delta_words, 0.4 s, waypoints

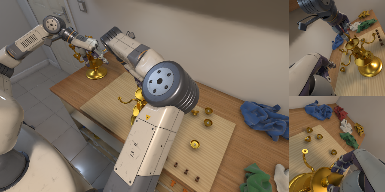R -7 467 484, 0 100 0, 92 0 -39, 25, tips 16 26 124, 25 66 125, 6 67 125, -10 43 56, -22 42 51. L -226 438 611, 28 96 -6, -94 28 21, 64, tips 15 8 124, 15 -99 126, 6 -43 74, -10 -40 66, -22 -39 59. Base. Camera 1603, -1 74 67, 100 1 0

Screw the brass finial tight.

R up 1 near 2 cw 8 close 15t499517495i498491498m500493497r500500500l500500500 L right 1 up 1 near 1 tipaway 0 close 1t500500500i500498499m500500500r500500500l500500500 B500500500
